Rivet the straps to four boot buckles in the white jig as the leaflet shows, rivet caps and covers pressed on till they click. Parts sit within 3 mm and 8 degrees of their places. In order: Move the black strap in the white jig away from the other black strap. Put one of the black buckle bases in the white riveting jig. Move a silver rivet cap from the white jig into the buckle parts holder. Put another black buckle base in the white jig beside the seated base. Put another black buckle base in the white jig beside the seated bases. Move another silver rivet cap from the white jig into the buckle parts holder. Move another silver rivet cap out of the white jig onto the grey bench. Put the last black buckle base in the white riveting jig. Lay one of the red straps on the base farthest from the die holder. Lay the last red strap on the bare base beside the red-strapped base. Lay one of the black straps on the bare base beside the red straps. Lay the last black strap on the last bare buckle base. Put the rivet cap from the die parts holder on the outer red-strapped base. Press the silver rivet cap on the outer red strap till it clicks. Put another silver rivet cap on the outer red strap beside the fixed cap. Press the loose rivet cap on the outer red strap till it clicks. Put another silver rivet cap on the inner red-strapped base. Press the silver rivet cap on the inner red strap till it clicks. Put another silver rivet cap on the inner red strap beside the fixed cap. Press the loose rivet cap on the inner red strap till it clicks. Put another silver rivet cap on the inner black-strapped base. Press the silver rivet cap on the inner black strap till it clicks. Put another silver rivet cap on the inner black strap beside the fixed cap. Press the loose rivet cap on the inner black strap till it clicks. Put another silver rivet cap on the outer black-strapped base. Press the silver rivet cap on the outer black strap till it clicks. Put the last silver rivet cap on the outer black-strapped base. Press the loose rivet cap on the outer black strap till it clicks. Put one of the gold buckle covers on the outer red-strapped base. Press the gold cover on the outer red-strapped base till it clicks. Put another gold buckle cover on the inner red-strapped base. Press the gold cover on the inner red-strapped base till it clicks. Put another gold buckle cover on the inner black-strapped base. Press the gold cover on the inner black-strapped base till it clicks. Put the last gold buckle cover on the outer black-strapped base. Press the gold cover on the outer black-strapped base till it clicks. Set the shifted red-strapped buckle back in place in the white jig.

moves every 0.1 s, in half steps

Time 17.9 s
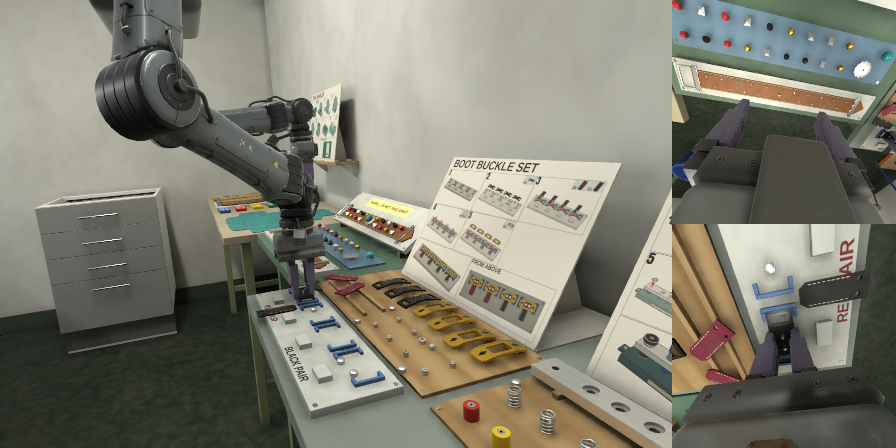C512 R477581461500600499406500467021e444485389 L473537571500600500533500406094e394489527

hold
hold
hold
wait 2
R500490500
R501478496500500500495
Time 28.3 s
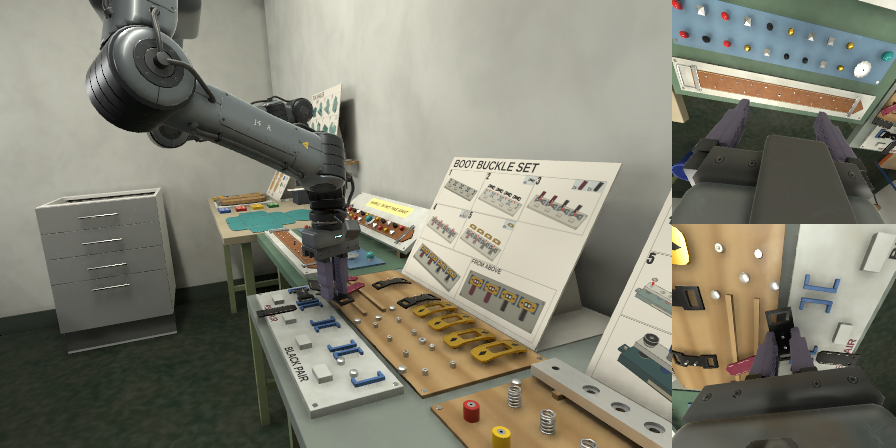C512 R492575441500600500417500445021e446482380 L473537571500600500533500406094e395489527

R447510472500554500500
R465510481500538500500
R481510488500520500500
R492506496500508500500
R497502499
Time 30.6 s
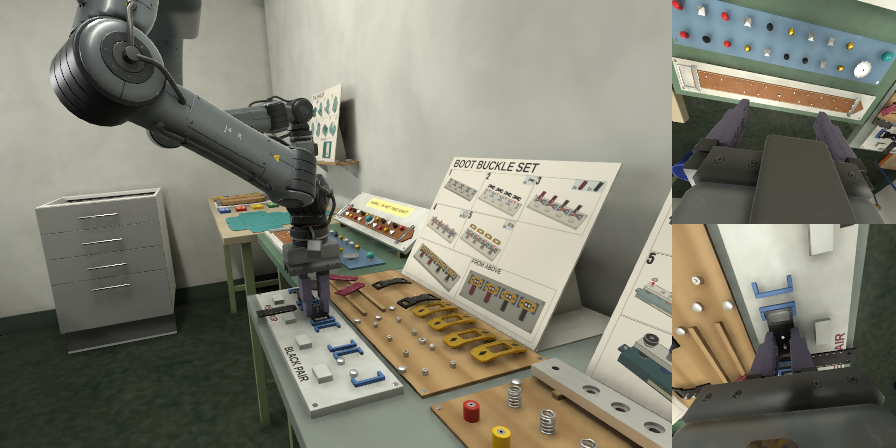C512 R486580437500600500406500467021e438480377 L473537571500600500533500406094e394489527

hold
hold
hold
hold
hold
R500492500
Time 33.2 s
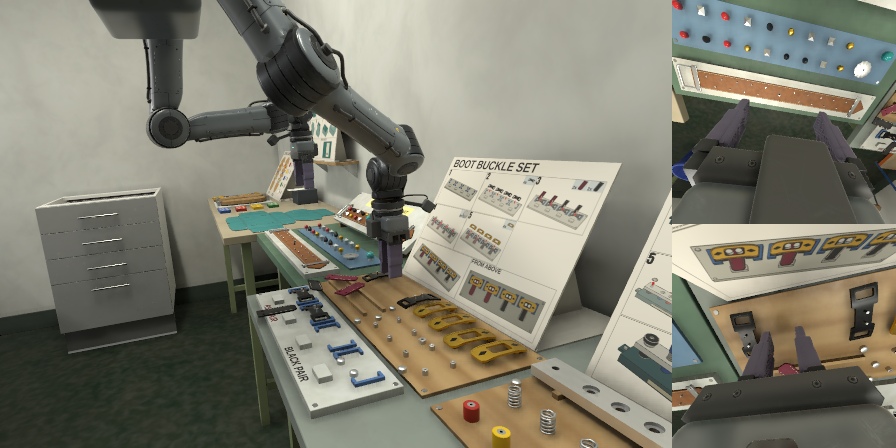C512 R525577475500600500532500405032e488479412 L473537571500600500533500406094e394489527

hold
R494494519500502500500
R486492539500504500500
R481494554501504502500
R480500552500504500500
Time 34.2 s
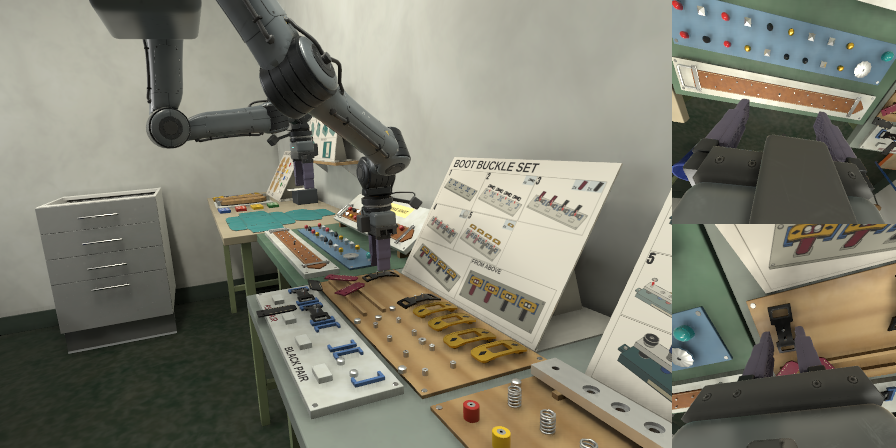C512 R520577488500600500528500404032e487479422 L473537571500600500533500406094e394489527

R500500500
R500502500502500499500
R500516500507502495500
R500530500512502491500
R497526499508502493500
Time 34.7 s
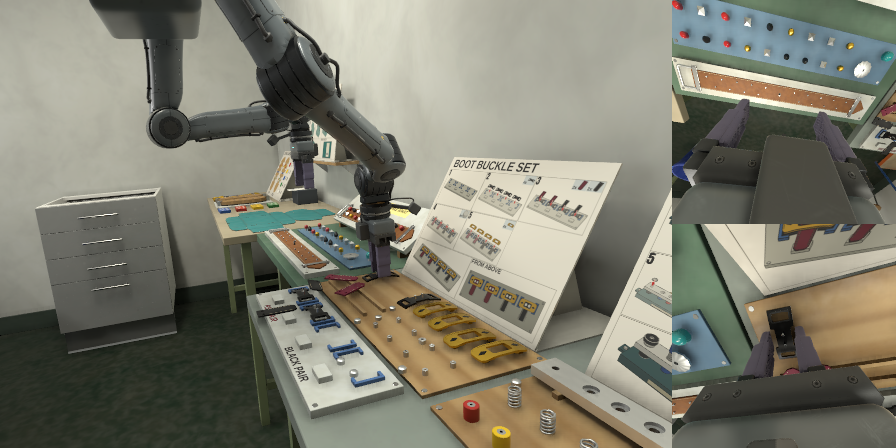C512 R520581488504600505527504404032e487480420 L473537571500600500533500406094e394489527

R500514500
hold
hold
R500500500500500500480
hold
hold
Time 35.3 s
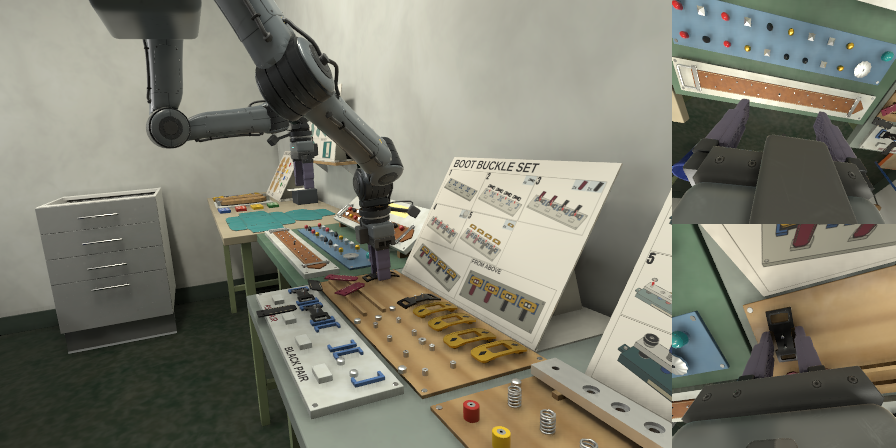C512 R520582488505600506527504404032e486480419 L473537571500600500533500406094e394489527

hold
hold
hold
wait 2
R500494500
R499486496500502500500
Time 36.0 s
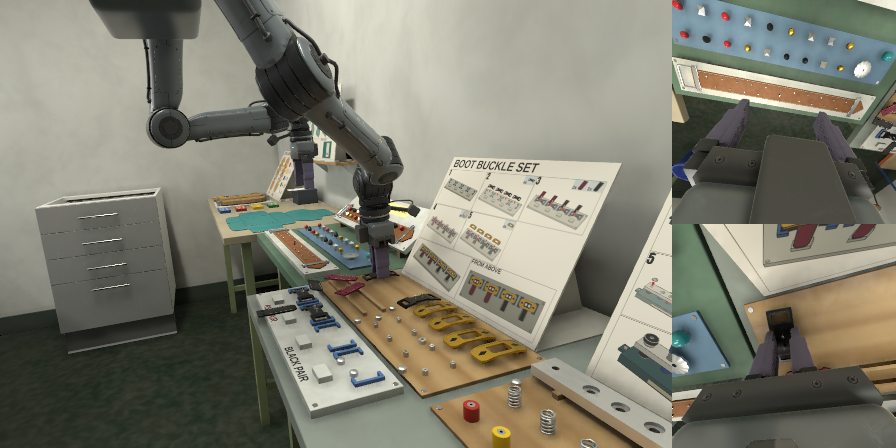C512 R520581488505600506527504404021e486480419 L473537571500600500533500406094e394489527

R491478476500514500500
R482472451498528501500e466516440
R471476421499544503500e446518422
R465484402499556503500e436516412
R464488394499560503500e431510414
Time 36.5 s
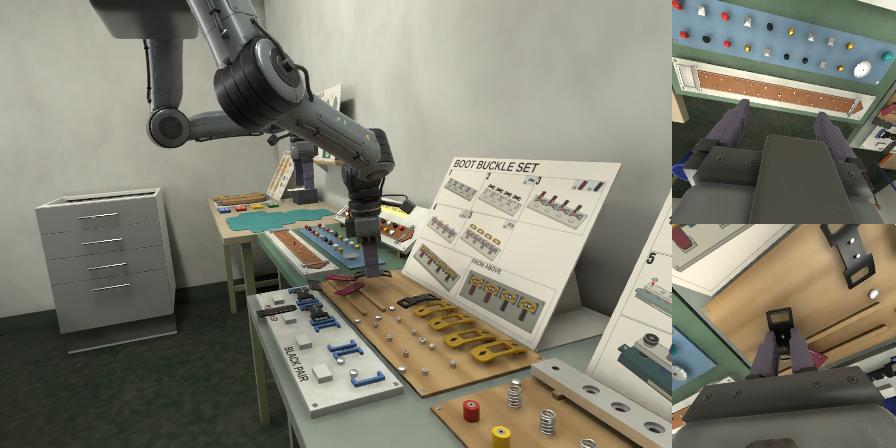C512 R513575469505600503489504401021e476483402 L473537571500600500533500406094e395489527

R464490394499560503500e426504420
R462492395499560503500
R462496395499560504500
R464500394499560504500
R464502396499560503500
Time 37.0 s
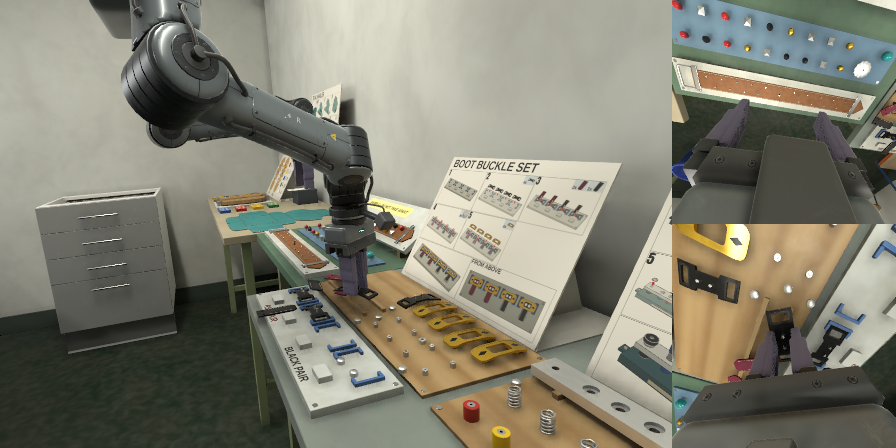C512 R503573440503600500436502423021e455482381 L473537571500600500533500406094e395489527

R463506397499560503500
R463510397499560504500e426478459
R467512410501552504500e436480470
R473512427501542502500e451482475
R484510449500530500500
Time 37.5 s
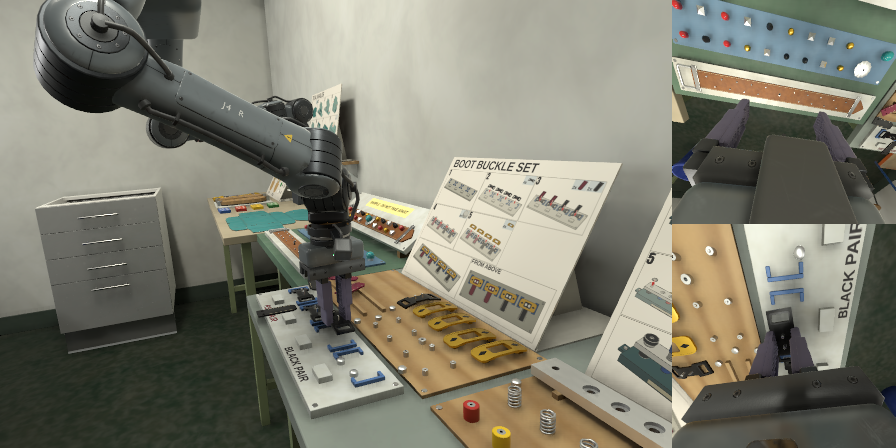C512 R495576415500600500407500463021e438476370 L473537571500600500533500406094e395489527

R490510472500518500500
R496506489
R499502498
hold
hold
R503504501
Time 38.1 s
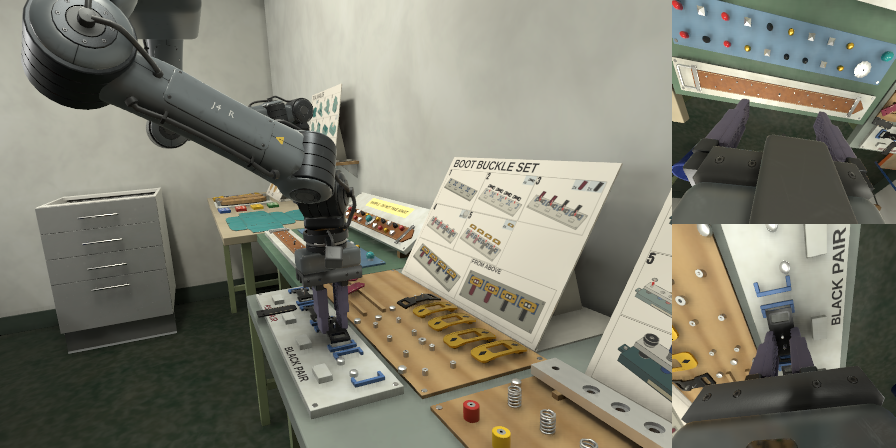C512 R494577413500600500406500467021e435475369 L473537571500600500533500406094e394489527

R503506501
R501506502
R500506500
R499510498
R499514498
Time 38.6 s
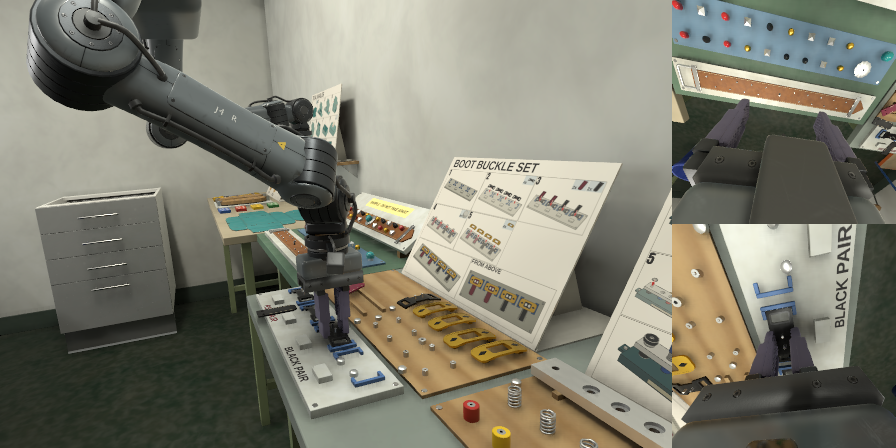C512 R494580413500600500406500467021e436476369 L473537571500600500533500406094e394489527

hold
R500504500500500500500
hold
hold
R500500500500500500500
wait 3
R500500500500500500510
R500500500500500500506
hold
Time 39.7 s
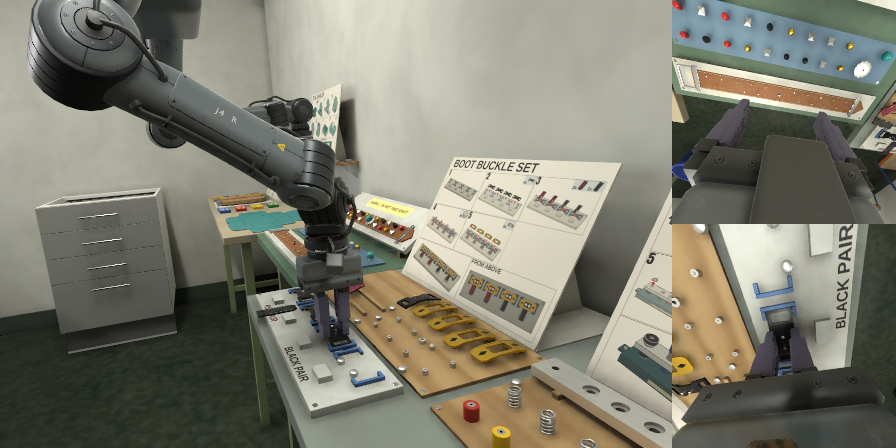C512 R494580413501600499406501467021e437476369 L473537571500600500533500406094e394489527

hold
hold
hold
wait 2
R500494500
R499486498501498502495
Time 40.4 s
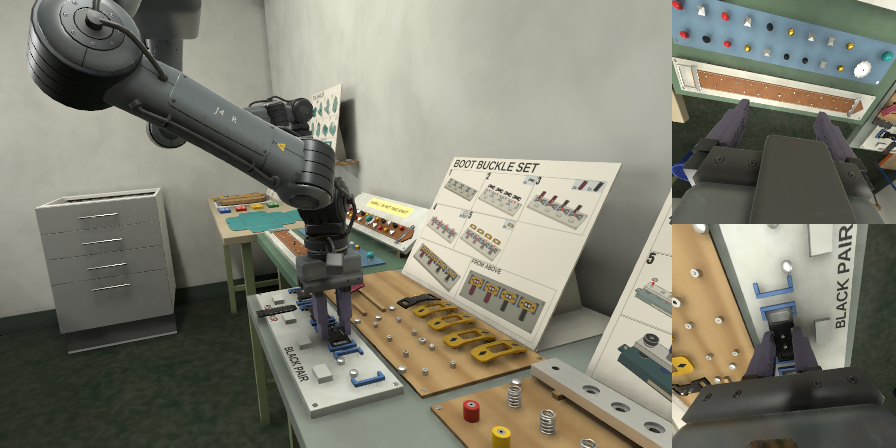C512 R494579413501600499406501467027e437475369 L473537571500600500533500406094e394489527

R501474480501496502500
R505468462500494500500
R507482438500490500500
R507498425500488500500
R508502429500490500500
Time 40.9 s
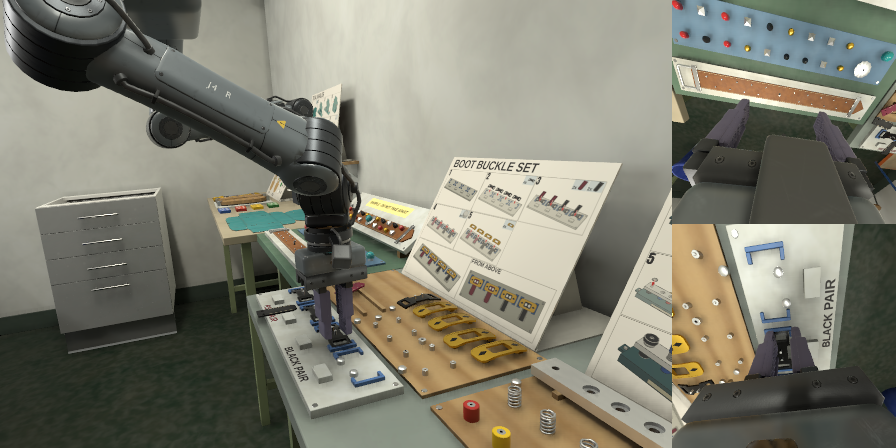C512 R495574400500600500408500460022e437470362 L473537571500600500533500406094e394489527

R507502442501490502500
R505504462
R504506477500496500500
R500504489
hold
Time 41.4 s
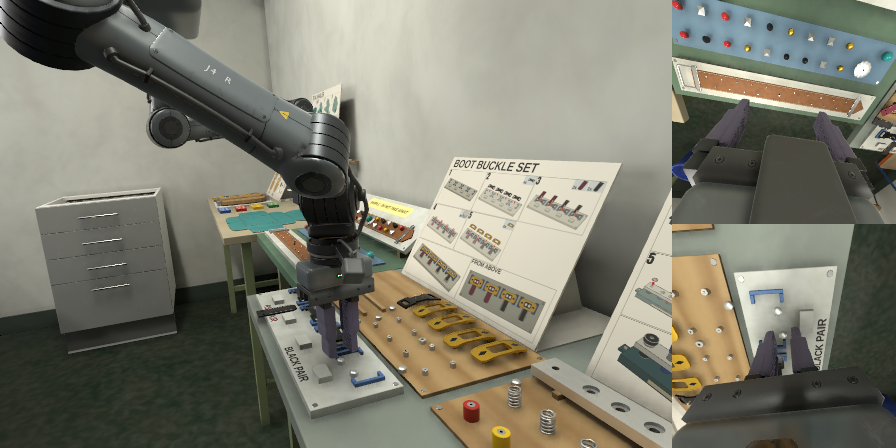C512 R497575391500600500411500455022e439467358 L473537571500600500533500406094e394489527

hold
hold
R503518501
R507532502
R505526502e504514516
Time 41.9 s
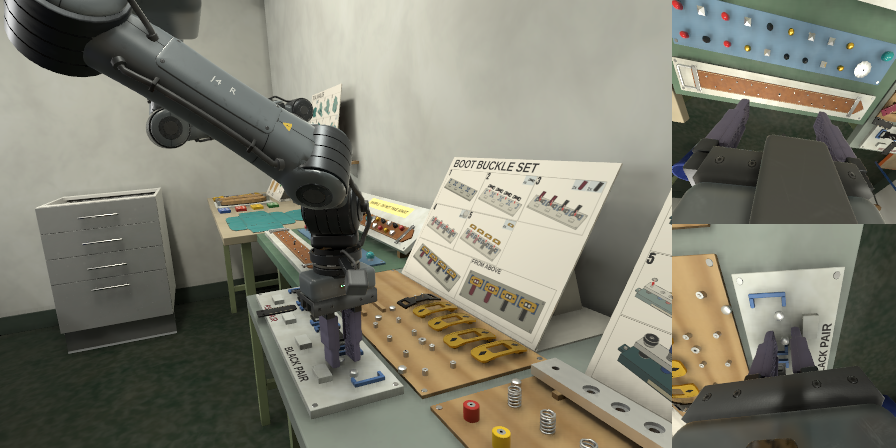C512 R498580391500600500411500455022e440468359 L473537571500600500533500406094e394489527

R501512502
R500504500
hold
hold
R497500499500500500478
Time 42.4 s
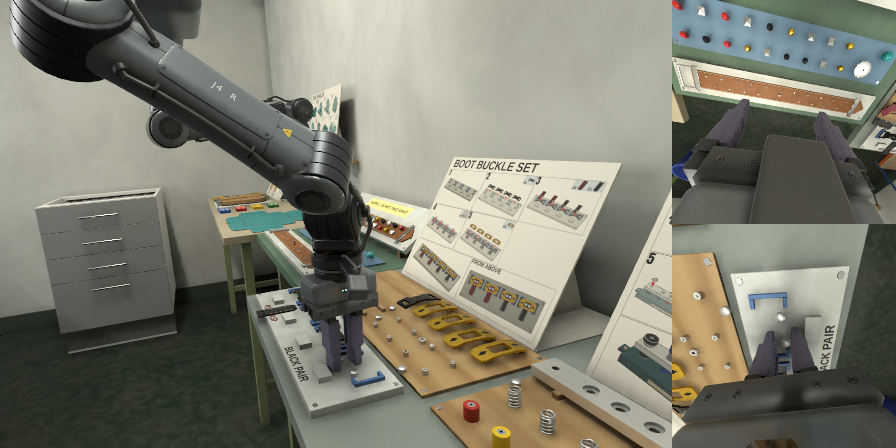C512 R498581391500600500411500455022e440469361 L473537571500600500533500406094e394489527

hold
R500500500
hold
hold
hold
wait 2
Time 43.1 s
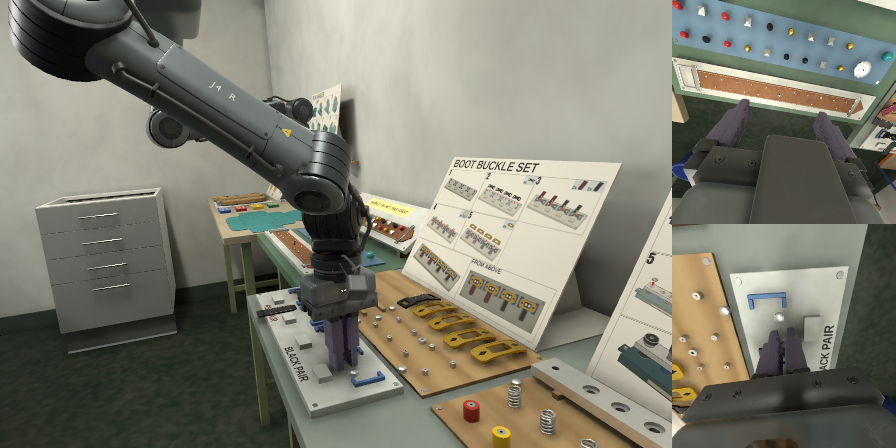C512 R498581391500600500411500455011e440469361 L473537571500600500533500406094e394489527

R500492500
R503484503500498500500
R518482521500482500500
R538484546500462500500
R561490576500440500500
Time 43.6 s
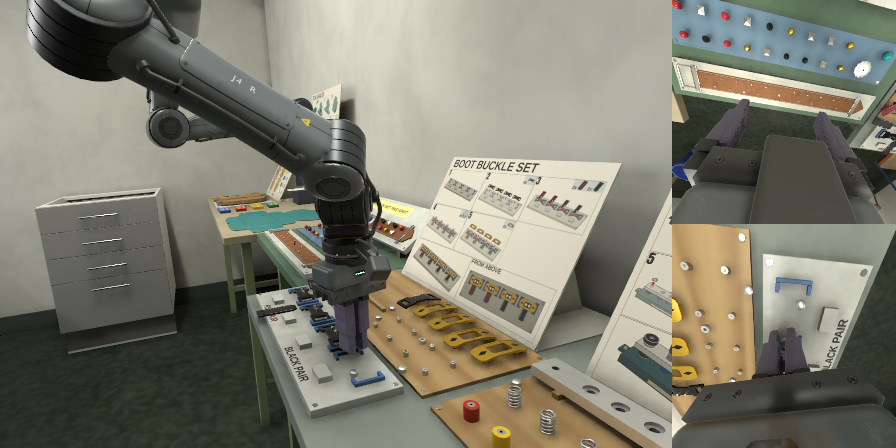C512 R503577398500600500422500438011e444469361 L473537571500600500533500406094e394489527

R575496590500426500500
R573502584500428500500
R557508571501440502500
R537516548501460502500e545516541
R524520530502476499500
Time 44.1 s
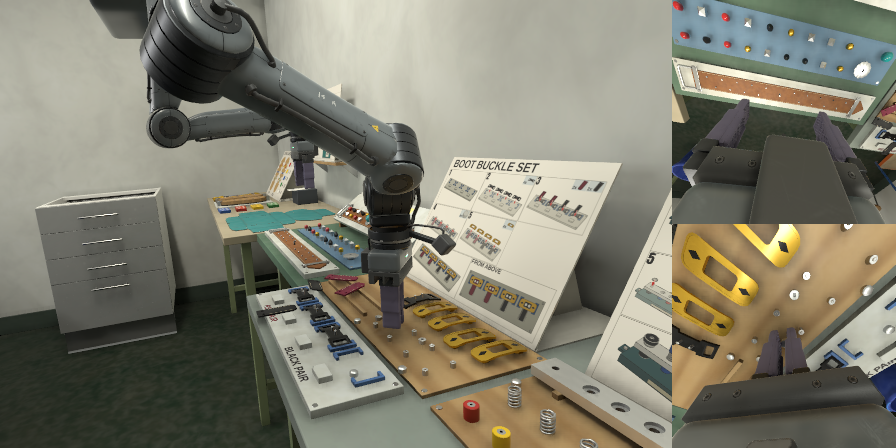C512 R519579417499600500466500406011e465475372 L473537572500600500533500406094e394489527

R509520512
R503514503
R500508500500500500500
R498506501
R500502500
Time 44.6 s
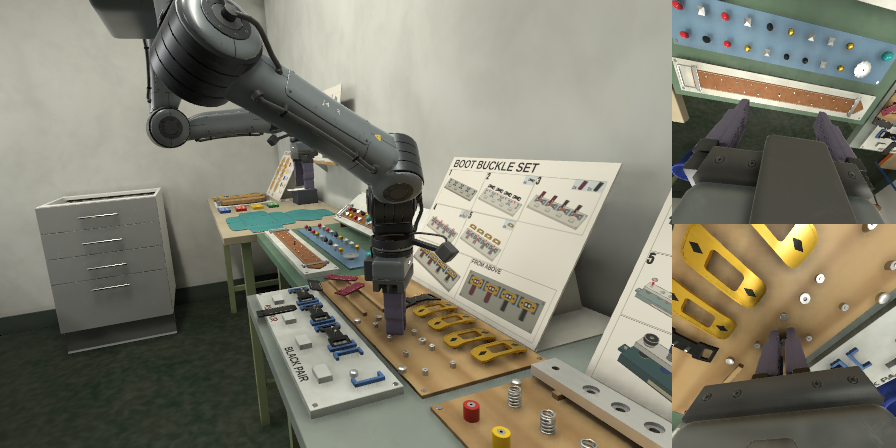C512 R520582418500600500469500405011e467476375 L473537571500600500533500406094e394489527

hold
hold
R500500500500500500510
R500500500500500500506
hold
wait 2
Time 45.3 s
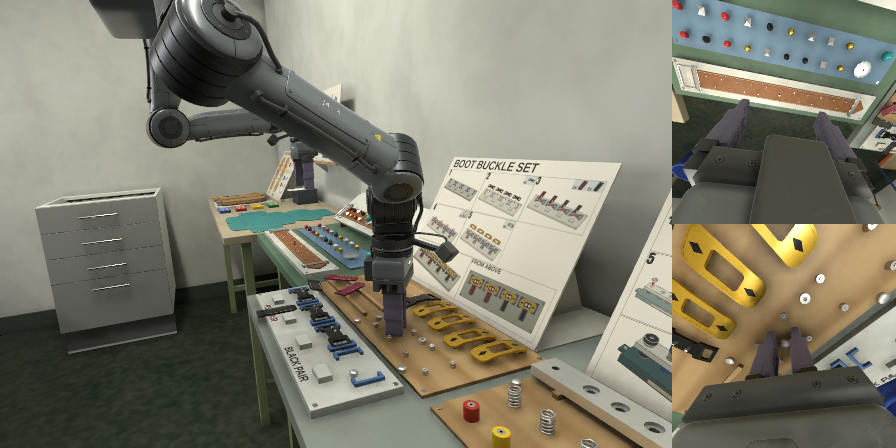C512 R520582418500600500469500405021e467476375 L473537571500600500533500406094e394489527

hold
hold
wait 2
R500492500
R499484496500502500505
R488478479500512500500
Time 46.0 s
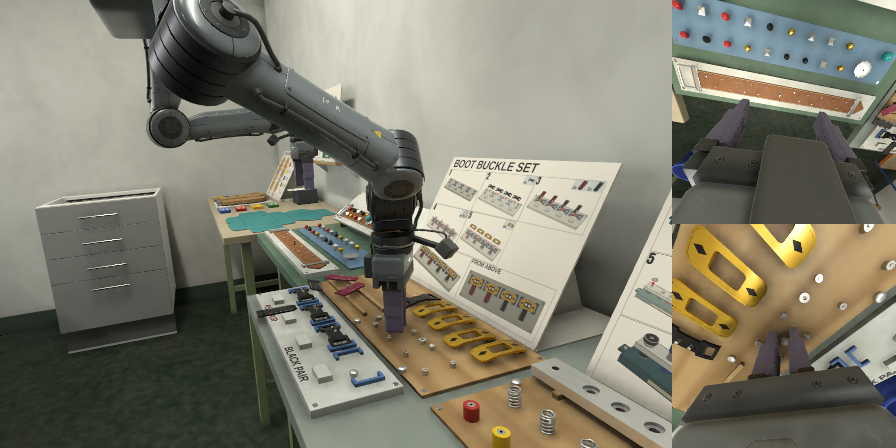C512 R520580418500600500468500405017e467476374 L473537571500600500533500406094e394489527

R475476460500522500500
R460476438500534500500
R451478424500546500500
R449484417500550500500e434472452
R449492417500548500500
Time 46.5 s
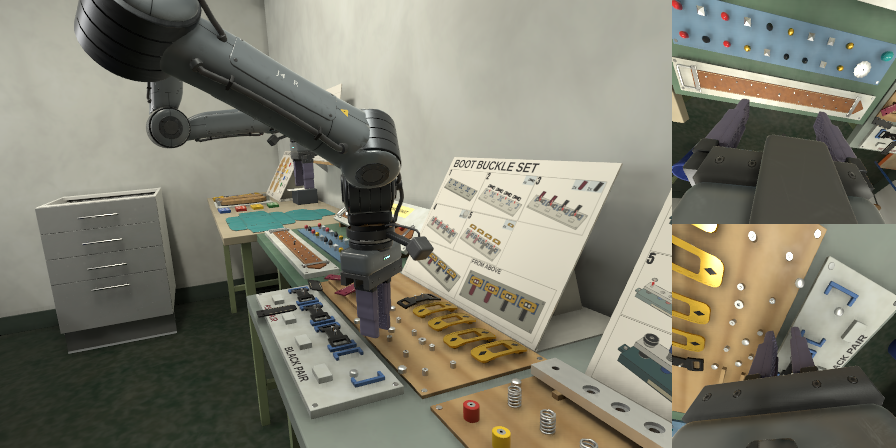C512 R509574400500600500437500422022e453469361 L473537571500600500533500406094e395489527

R455498427500542500500
R464504441498534501500
R475508460500524500500
R485508476500514500500
R494506489
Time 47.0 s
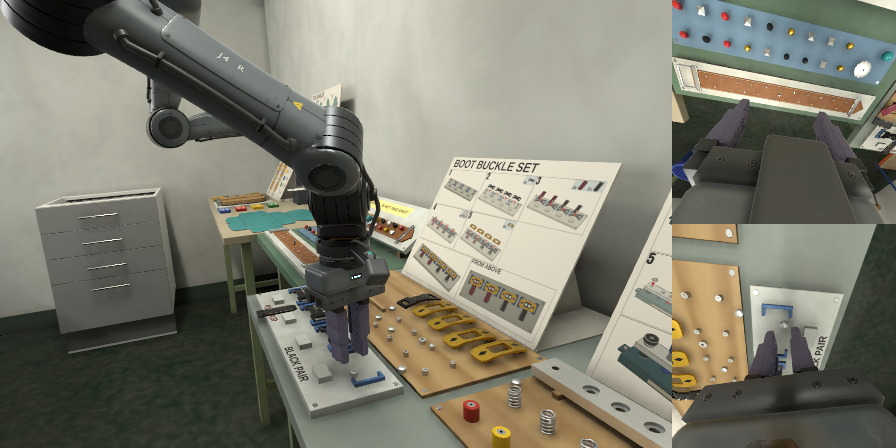C512 R500575386500600500417500444022e443464355 L473537571500600500533500406094e394489527

hold
R500500500500500500500
hold
R500502500
R501516502
